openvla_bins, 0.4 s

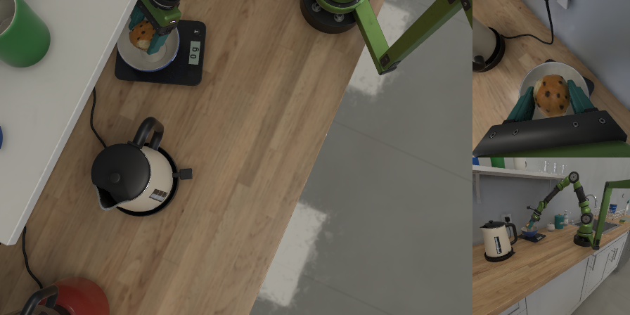R -212 -279 1006, -46 43 78, -59 -80 9, 63. Camera 1081, 1 -11 -99

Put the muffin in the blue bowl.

128 131 152 128 128 128 168
